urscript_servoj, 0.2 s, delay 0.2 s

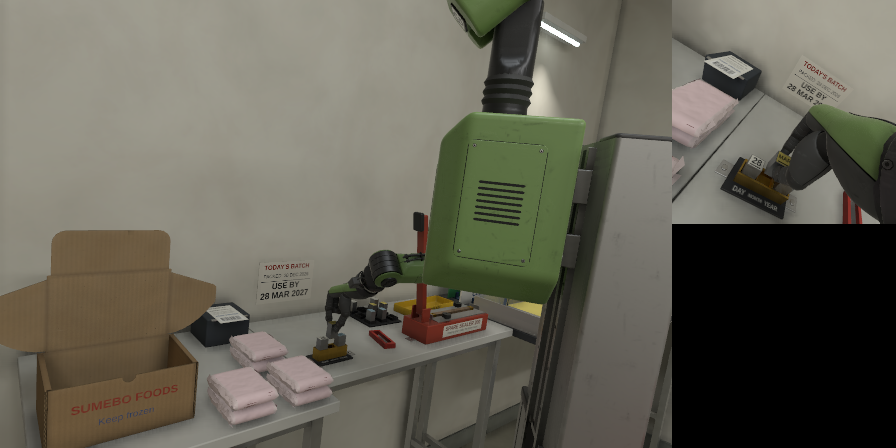R joints -32 52 131 -69 79, 357 -362 92, 15 -1 -99, 79 -60 13, 5, tips 15 32 124, 16 60 125, 7 45 63, -10 42 56. Torso joints 778. Base. Camera 90 679 491, 27 -96 -13, -95 -28 11
servoj([-0.5562, 0.9097, 2.2893, -1.2094, 1.3774])
rq_move(242)
set_thumb([0.015, 0.032, 0.124])
set_index([0.016, 0.060, 0.125])
set_middle([0.007, 0.045, 0.063])
set_ring([-0.010, 0.042, 0.056])
set_torso([0.778])
set_base([0.000, 0.000, 0.0000])

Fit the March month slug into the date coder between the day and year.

servoj([-0.5299, 0.8357, 2.2362, -1.1816, 1.3006])
rq_move(255)
set_thumb([0.016, 0.046, 0.120])
set_index([0.018, 0.047, 0.121])
set_base([0.000, 0.000, -0.0001])
